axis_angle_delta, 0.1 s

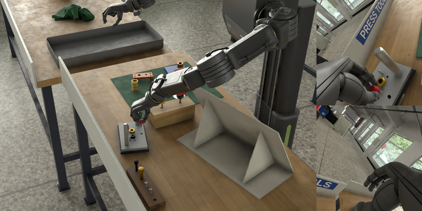R 523 -449 294, 39 -19 -90, 81 -39 44, 29, tips 12 19 105, 20 60 106, 5 59 106, -8 34 56, -17 33 50. L 523 34 88, 1 -1 -100, -85 52 -1, 8, tips 13 -27 105, 21 -48 106, 5 -47 106, -8 -34 53, -17 -33 47. Base. Camera 873 1370 1093, -25 -79 -56, -95 31 -1

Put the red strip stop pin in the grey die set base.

right position: 0.0 0.1 0.1; thumb: 0.0 0.0 0.0; middle: 0.0 0.0 0.0; ring: 0.0 0.0 -0.1; little: 0.0 0.0 0.0
left position: -0.1 0.0 -2.1; rotation: -0.60 -0.41 -0.69 0.3; gripper: 0.0; thumb: 0.1 -0.5 -0.1; index: -0.1 0.3 -0.1; middle: 0.0 0.2 -0.1; ring: 0.0 0.0 0.0; little: 0.0 0.0 0.0
base: 0.0 0.0 0.0
